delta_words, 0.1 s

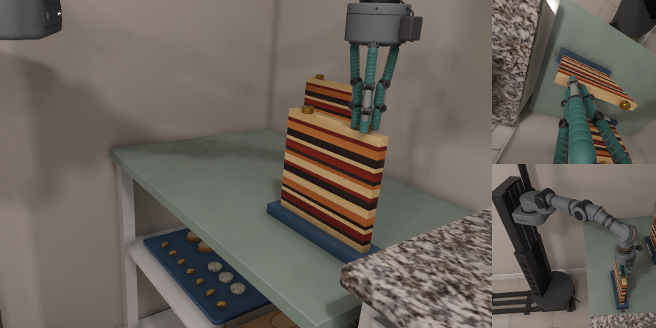R 221 181 752, 3 100 -1, -98 3 -21, 23. Base. Camera 442, 2 34 94, 100 -5 0

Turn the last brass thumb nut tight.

R right 0 tipaway 1 cw 26 close 2 B500500500
